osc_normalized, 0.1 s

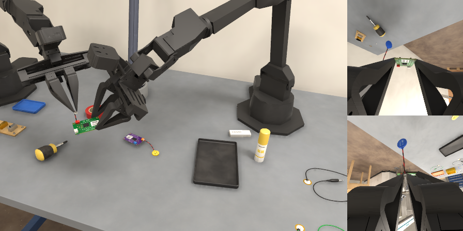R 409 -10 1054, 51 53 -68, -68 73 5, 5. L 427 47 1038, 29 -67 -69, 83 54 -17, 34. Camera 906 278 1392, -82 -12 -56, -15 99 1

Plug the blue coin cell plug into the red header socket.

[0.000, 0.000, 0.000, 0.000, 0.000, 0.000, 1.00, 0.000, 0.000, 0.000, 0.000, 0.000, 0.000, 0.28]
